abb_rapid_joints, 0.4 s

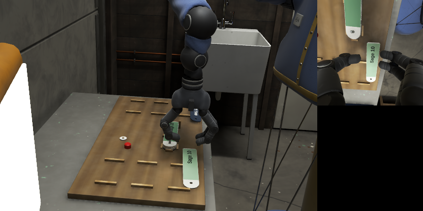R joints 101 -1 -108 103 -71 7 26, 599 208 80, 0 -1 -100, -97 22 0, 46, tips 0 -35 158, 15 33 160, -15 34 160. Torso joints 661. Base. Camera 864 1174 606, -16 -91 -38, -99 16 4
MoveAbsJ [101.0,-1.0,-108.2,103.2,-70.6,6.5,26.4], vmax, fine, tool0;
g_MoveTo 45.8;
Set_thumb [0.0,-34.8,158.5];
Set_index [15.2,33.5,160.3];
Set_middle [-15.2,33.6,159.7];
Set_torso [660.7];
Set_base [0.0,0.0,0.0];

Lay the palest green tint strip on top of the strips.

MoveAbsJ [101.0,-3.5,-108.1,100.9,-70.0,7.1,26.4], vmax, fine, tool0;
Set_thumb [0.0,-34.8,158.4];
Set_index [15.2,33.8,160.0];
Set_middle [-15.2,33.8,159.6];
Set_torso [661.9];
